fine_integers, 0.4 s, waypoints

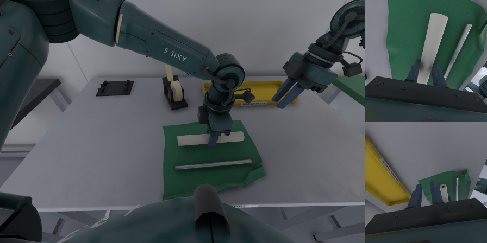R 494 -224 125, -3 26 -96, -99 -15 -1, 22. L 397 -34 41, 0 1 -100, -97 -23 0, 30. Base. Head 8 45. Camera 110 11 391, 70 10 -71, 14 -99 0
49368,-22442,12536,-22381,19213,2944,2180,39720,-3429,4058,-24544,19497,37,2954,0,0,0,1388,7902

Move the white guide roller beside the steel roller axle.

49375,-22461,12512,-22376,19214,2941,2181,36124,-4154,2260,-24561,19493,65,100,2,3,0,1383,7899
